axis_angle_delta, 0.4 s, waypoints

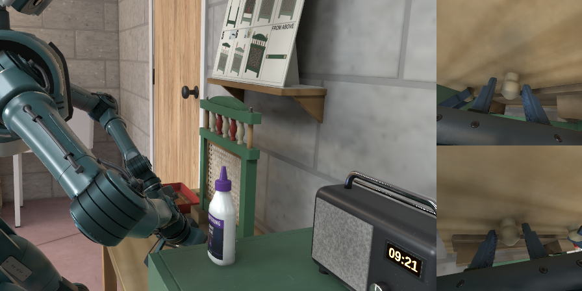R 435 -142 24, 55 38 -74, -57 82 0, 42. L 430 33 26, 37 -56 -74, 82 57 -2, 42. Base. Camera 107 -1023 499, 38 90 -20, 92 -38 3

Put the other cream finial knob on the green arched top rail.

right position: 0.1 0.0 -0.2; rotation: 0.19 0.27 -0.94 0.1; gripper: 0.5
left position: 0.0 0.0 -0.1; rotation: 0.20 -0.89 0.41 0.1; gripper: 0.5
base: 0.0 0.0 0.0
